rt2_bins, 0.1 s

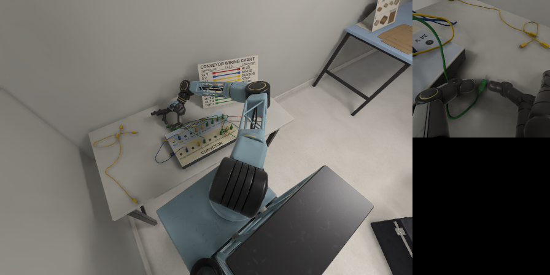R 698 -52 28, -17 76 -63, 95 30 10, 24, tips 0 -25 158, 30 125 157, 0 22 160, -30 125 156. Base. Head -37 58. Camera -5 161 971, 43 -32 -85, -60 -80 0

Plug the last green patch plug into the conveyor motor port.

0 128 130 127 128 128 128 216 128 128 128 128 128 128 128 128 128 128 128 128 128 128 128 128 128
